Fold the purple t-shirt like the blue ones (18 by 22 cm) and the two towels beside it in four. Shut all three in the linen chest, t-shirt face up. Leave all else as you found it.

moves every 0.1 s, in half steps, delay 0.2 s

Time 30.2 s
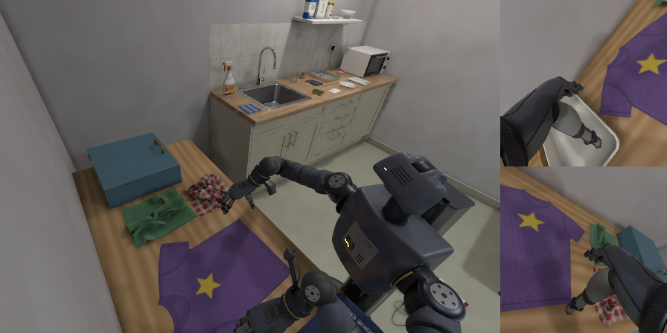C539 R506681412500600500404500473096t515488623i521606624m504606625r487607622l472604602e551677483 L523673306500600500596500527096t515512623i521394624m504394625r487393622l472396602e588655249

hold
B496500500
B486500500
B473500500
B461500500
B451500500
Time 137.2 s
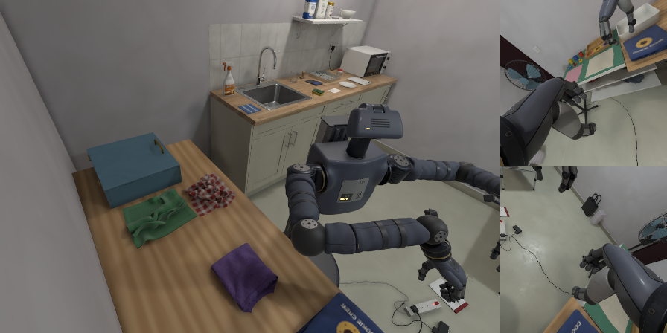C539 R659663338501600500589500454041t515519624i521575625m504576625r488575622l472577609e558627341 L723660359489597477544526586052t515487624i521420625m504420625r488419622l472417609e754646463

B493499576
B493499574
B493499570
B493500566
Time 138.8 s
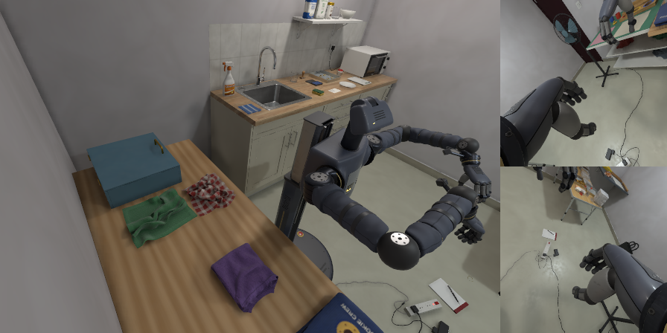C539 R699663383500600500600500500041t515519624i521575625m504576625r488575622l472577609e608627337 L746660431500597474499526597052t515487624i521420625m504420625r488419622l472417609e727646536

B447500501
B442500500
B437500500
B434500500
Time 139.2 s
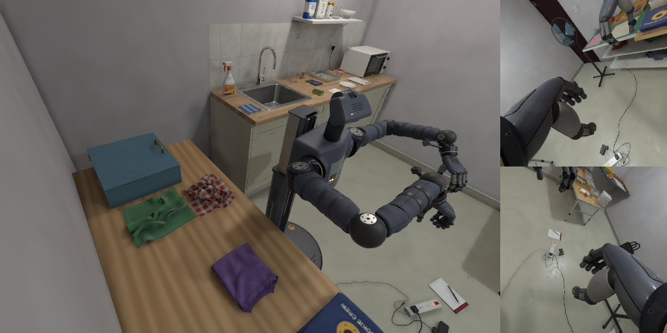C539 R683663398500600500600500501041t515519624i521575625m504576625r488575622l472577609e594627352 L731660446500597474499526597052t515487624i521420625m504420625r488419622l472417609e713646551

B433500500
B433500500
B433500500
B435500500
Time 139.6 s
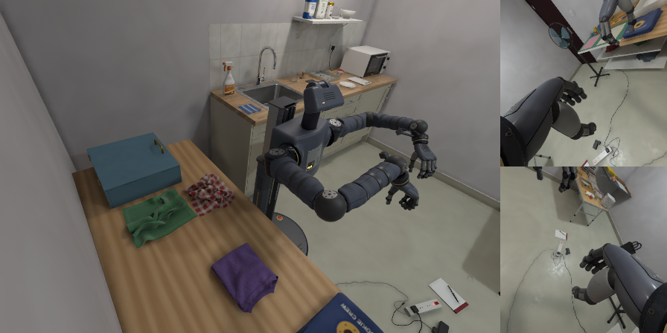C539 R662662419501600500600499501041t515519624i521575625m504576625r488575622l472577609e573627372 L709660467501597474499526597052t515487624i521420625m504420625r488419622l472417609e692646571

B439500500
B444500500
B449500500
B455500500
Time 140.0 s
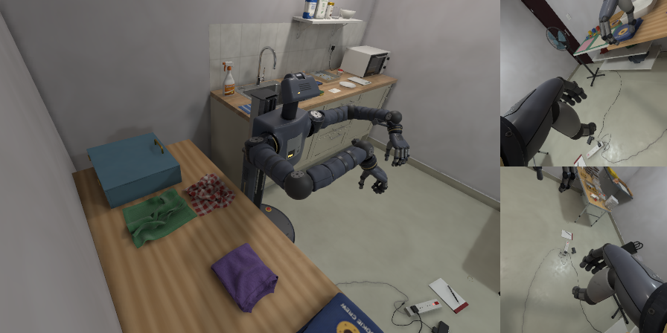C539 R640662441501600500600499501041t515519624i521575625m504576625r488575622l472577609e549627397 L687660490501597474499526597052t515487624i521420625m504420625r488419622l472417609e667646596

B463500500
B472500500
B480500500
B489500500
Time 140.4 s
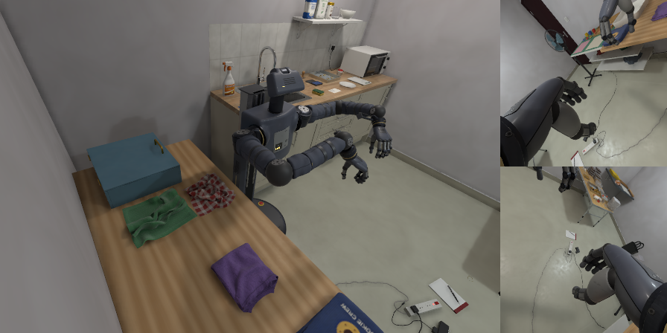C539 R627662454501600500600499501041t515519624i521575625m504576625r488575622l472577609e536627409 L675659502501597474499526597052t515487624i521420625m504420625r488419622l472417609e655646608

B497500499
B500500495
B501500490
B501500485
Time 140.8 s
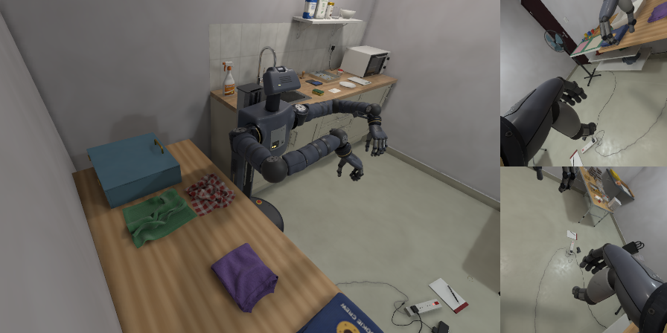C539 R626662455501600500600499500041t515519624i521575625m504576625r488575622l472577609e534627411 L673660503500597474500526597052t515487624i521420625m504420625r488419622l472417609e653646610

B500500480
L499500498 B500500475
R499500498 B501500470
B501500466
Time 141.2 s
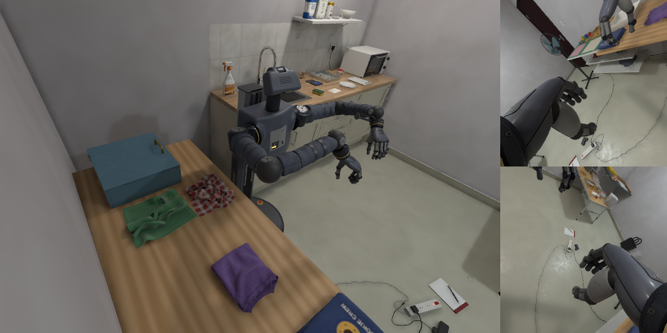C539 R622662450500600500600500495041t515519624i521575625m504576625r488575622l472577609e529627410 L671660496499597474504526597052t515487624i521420625m504420625r488419622l472417609e656646605

L500500497 B501500462
B501500457
B501500453
B501500449
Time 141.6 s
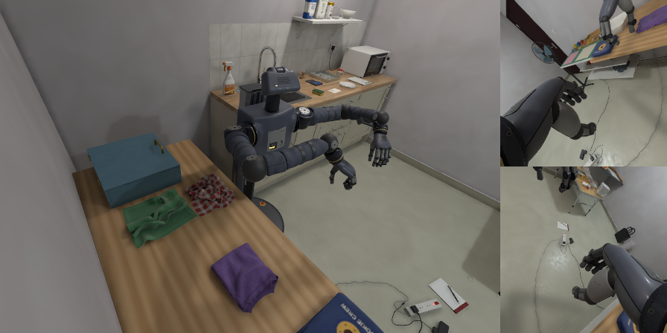C539 R612663440500600500599500484041t515519624i521575625m504576625r488575622l472577609e516627411 L666660480496597474515526595052t515487624i521420625m504420625r488419622l472417609e663646591

B501500445
R497500500 B502500441
L497498500 B502500437
B502500434
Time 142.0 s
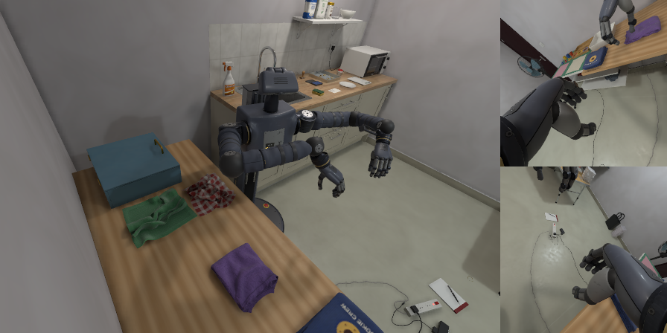C539 R595663428500600500595500468041t515519624i521575625m504576625r488575622l472577609e497627415 L655660458492597475530526592052t515487624i521420625m504420625r488419622l472417609e670646569

B501500431
B501500429
L498500501 B502500426
B502500423
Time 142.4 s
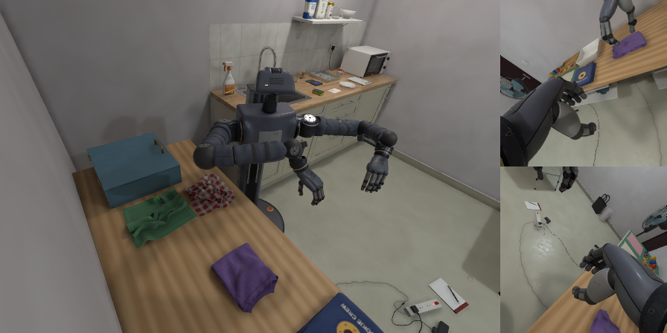C539 R568663416501600500585500447041t515519624i521575625m504576625r488575622l472577609e467627427 L634660431487597478551526582052t515487624i521420625m504420625r488419622l472417609e674646532

R499500498 B502500421
L499500498 B502500420
B502500418
B502500417
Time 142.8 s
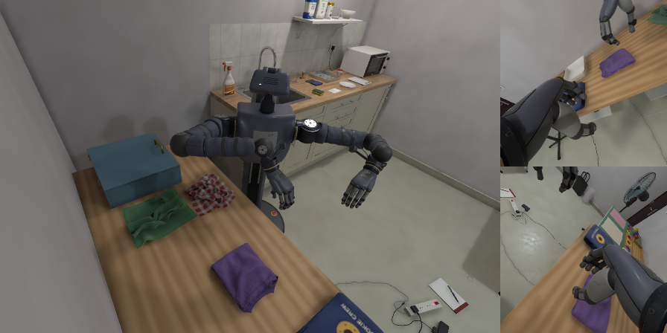C539 R542663410500600500572500430041t515519624i521575625m504576625r488575622l472577609e448627440 L609660411482597481567526569052t515487624i521420625m504420625r488419622l472417609e671646506

B502500416
B502500415
B502500415
B502500415
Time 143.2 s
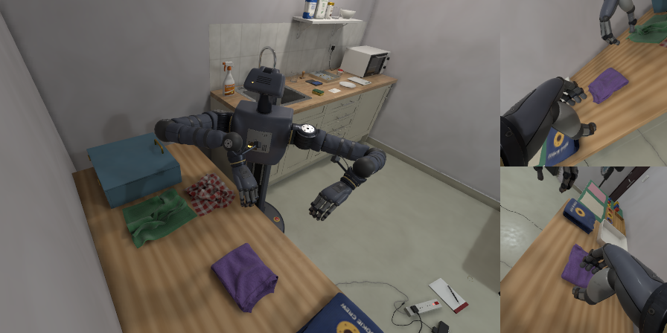C539 R509663411500600500552500414041t515519624i521575625m504576625r488575622l472577609e427627464 L575660395478597487583526550052t515487624i521420625m504420625r488419622l472417609e659647471

B503500415
B503500416
B502500417
B502500418
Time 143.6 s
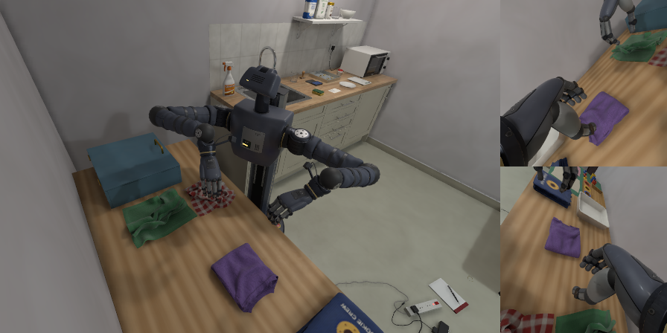C539 R478662420500600500527499404041t515519624i521575625m504576625r488575622l472577609e412627493 L537660387475597493593526527052t515487624i521420625m504420625r488419622l472417609e637647439

B502500420
B502500422
B502500424
B502500426
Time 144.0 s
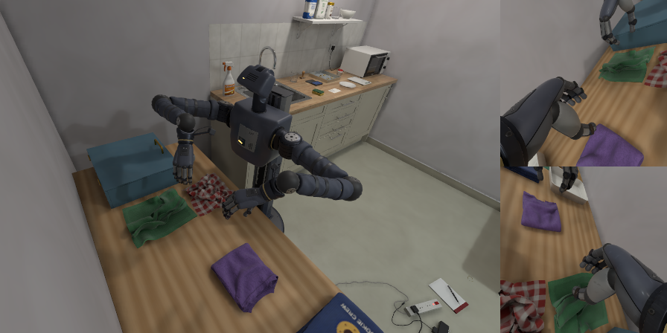C539 R448663439500600499500499400041t515519624i521575625m504576625r488575622l472577609e404627531 L495660391474597500597526500052t515487624i521420625m504420625r488419622l472417609e602647410

B502500429
B501500432
B501500436
B502500439
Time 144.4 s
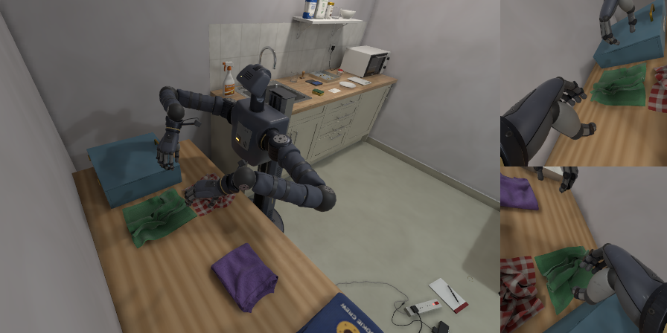C539 R429663460500600499477500403041t515519624i521575625m504576625r488575622l472577609e407627559 L464660402475597506594526478052t515487624i521420625m504420625r488419622l472417609e573647397

L503498500 B502500443
B501500446
B501500450
R503498500 B501500455
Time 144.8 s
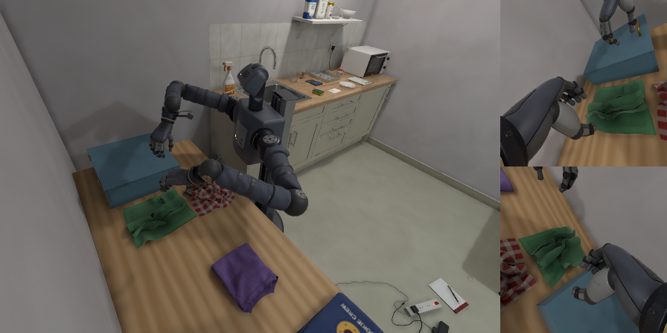C539 R417663479500600499460500408041t515519624i521575625m504576625r488575622l472577609e413627581 L442660416476597510589526462052t515487624i521420625m504420625r488419622l472417609e548646391

B501500459
R500500497 B501500463
L502500499 B501500468
B501500473
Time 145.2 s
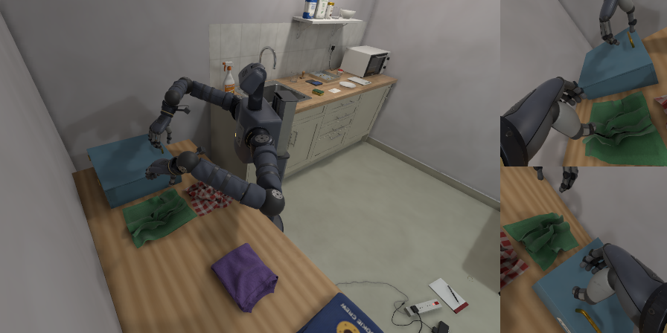C539 R411662493500600499450499414041t515519624i521575625m504576625r488575622l472577609e419627592 L429660427478597513584526452052t515487624i521420625m504420625r488419622l472417609e533646390

L502500499 B501500478
B501500483
R502500499 L502500499 B500500488
B500500492
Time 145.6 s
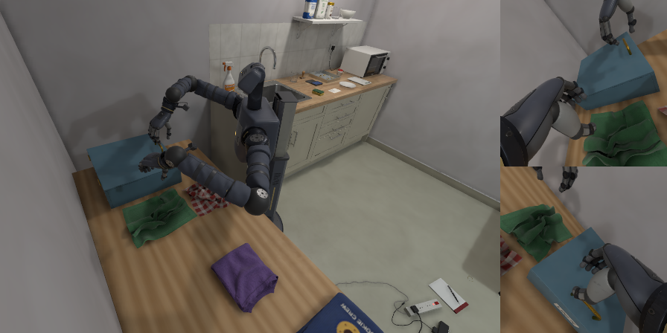C539 R408662503500600499443499418041t515519624i521575625m504576625r488575622l472577609e424627603 L420660436479597514579526445052t515487624i521420625m504420625r488419622l472417609e518646391

hold
hold
hold
R494500505500502500500t500501500r500498500l500498500 L497498503507500502500t500495500i500505500m500505500r500505500l500505500
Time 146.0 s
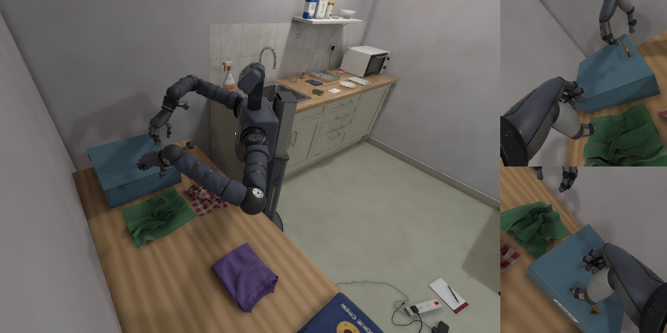C539 R408663504500600499441499419041t515519624i521575625m504576625r488575622l472577609e426627604 L419660438479597515578526444052t515487624i521420625m504420625r488419622l472417609e517646391

R489500512500504500500t501508499i500496499m500498499 L495494507515500505500
R484502519500506500500t500502500i500498500m500497500 L495492510522498507500t500499500i500501500m499500500
R480504523500508500500t501508499i500496500m500498500 L494492511528498508500t500489499i500505500m500502500
R478504524500510500500t500498501i500500501m500499501 L491492511532498509500t500499500i500501500m500501500
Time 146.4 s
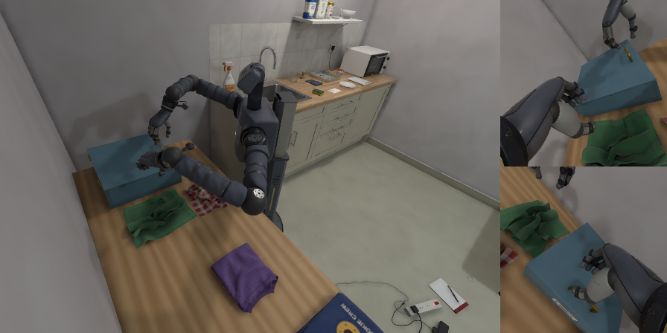C539 R406663506500600499440499420036t515522624i521573625m504575625r488574622l472576609e426627605 L418659439476595522578532446044t515483624i521424625m504424625r488423622l472421609e518647391

R480506523500510500500 L491492511533498511500t500491499i500505500m500504500
R481508521500508500500i500501500 L492492509530498511500t500504500i500499500m500501500
R482508519500508500500 L492492509530498511500
R483510520500510500500 L491494511532498509500
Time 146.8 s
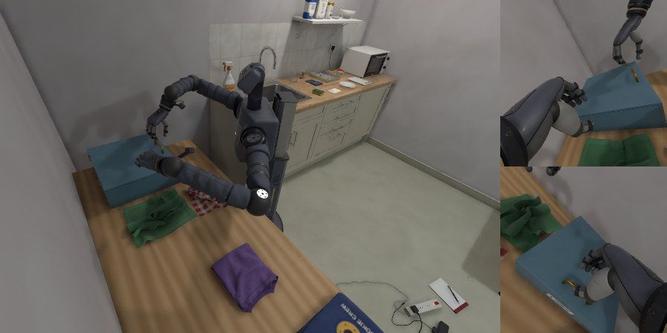C539 R401664511500600499434500425035t515522625i521572626m504573626r488573622l472576609e426628609 L416657442469585543575549457036t515477624i521427625m504425625r488424622l472422609e522647391

R484512519500510500500 L491496511532498509500
R485514516500508500500 L492496509532498509500
R488512513500508500500 L494494511530500511500
R494508508500506500500e501500504 L493496514522500507500e496522501
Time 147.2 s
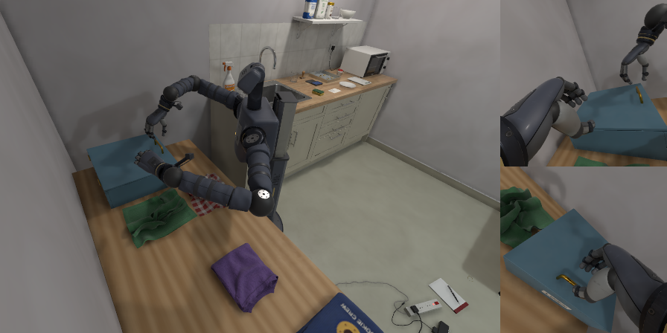C539 R397666515500600499429499429036t515522625i521572625m504573626r488573622l472576609e427630611 L413655445462569561572564472042t515481624i521425625m504425625r488424622l472422609e524648391

R498506504501504502500e501496502 L494498511514500504500e491536502
R497504503 L498500501510500502500e495540504
R497504503500502500500 L502500496510498502500e501536504
R497504503 L502500499510498502500
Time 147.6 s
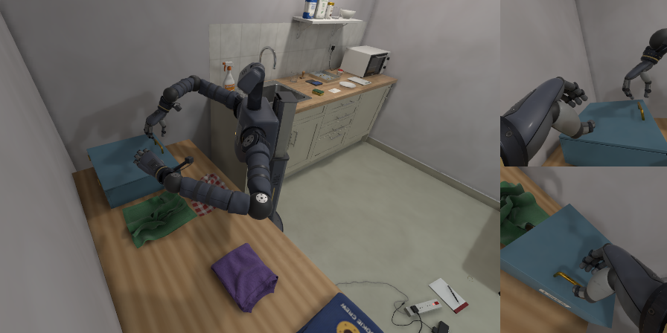C539 R396668517499600500426499432036t515522625i521572625m504573626r488573622l472576609e427630613 L412654447459557571568571483042t515482624i521425625m504425625r488424622l472422609e523654391

R498504504500504500500 L498498501508500503500
R498506504 L497496505512500505500
R497510503502506499500 L495498507519498507500e498554510
R495514504502508499500 L495500507528498508500e493582519
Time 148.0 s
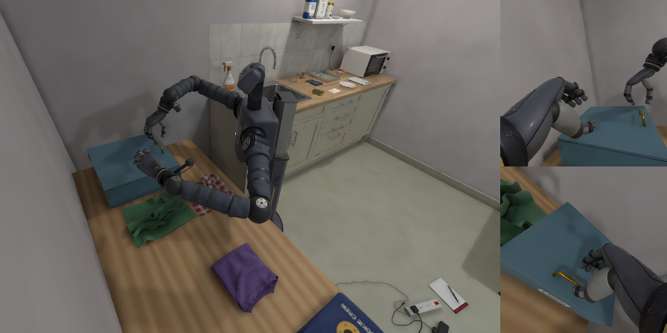C539 R395669517500600500425499434036t515522625i521572625m504573626r488573622l472576609e428630613 L412653447457551574567573488042t515482624i521425625m504425625r488424622l472422609e524658392

R497516503500506500500 L495500507532498509500e490592528
R498516501500506500500 L494498508532498509500e488594535
R498520501 L495498510530498511500e484596543
R500524500 L495500507530498511500e484594551
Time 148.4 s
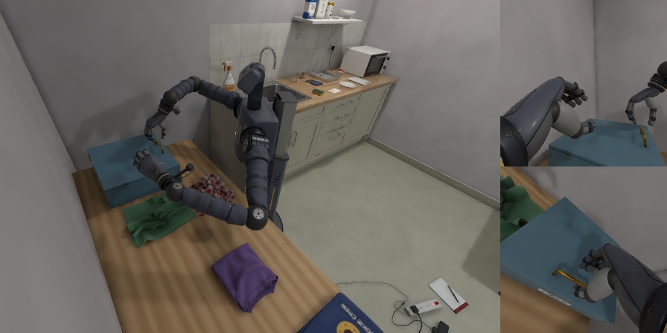C539 R395672518500600500422500438036t515522625i521572625m504573626r488573622l472576609e427631613 L410652449453532583562578505042t515482624i521425625m504425625r488424622l472422609e522673395

R501528502 L495500507532498509500e482592558
R501530502 L495500510532498509500e480586562
R500528500 L495500510529500509500e481574564
R500524500 L497500505523500509500e481562561
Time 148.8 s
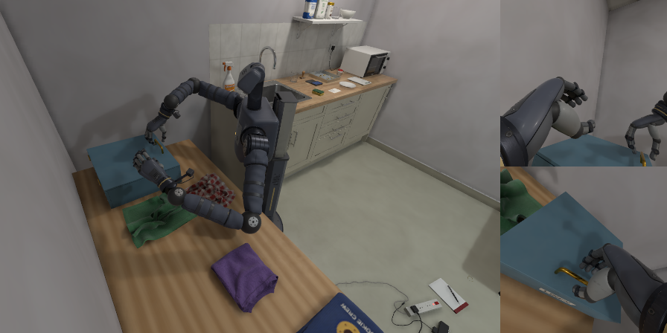C539 R395678518500600500421500439036t515522625i521572625m504573626r488573622l472576609e427633613 L409651450450507587556579525042t515482624i521425625m504425625r488424622l472422609e519694406

R500520500 L498500504517498507500
R500498500 L500502500500500500500
hold
R500492497
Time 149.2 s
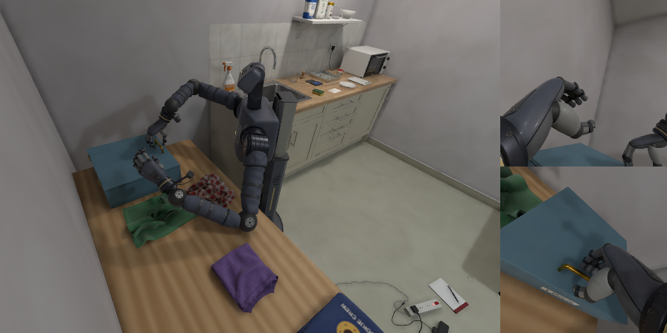C539 R395683518500600500421501438036t515522625i521572625m504573626r488573622l472576609e427636613 L409650451450497587553578533042t515482624i521425625m504425625r488424622l472422609e516704415

hold
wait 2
Le503492492
hold
Le505486488
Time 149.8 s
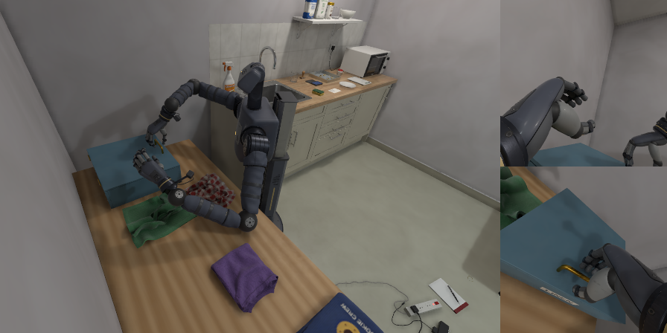C539 R395681518500600500421500439036t515522625i521572625m504573626r488573622l472576609e427635613 L409650451450497587552578533042t515482624i521425625m504425625r488424622l472422609e516704415

hold
hold
L500500500
hold
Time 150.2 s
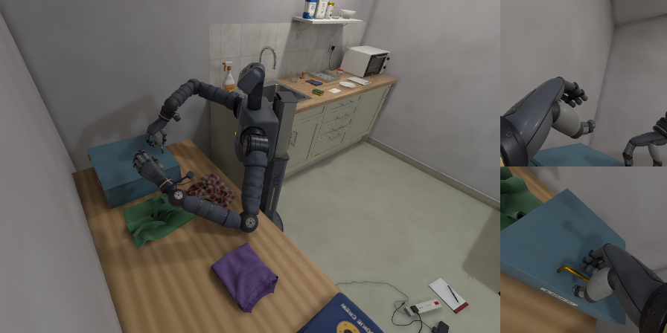C539 R395681518500600500421500439036t515522625i521572625m504573626r488573622l472576609e427635613 L409650451450496587552578533042t515482624i521425625m504425625r488424622l472422609e517702413

hold
Le495512512
Le490526528
Le486532536
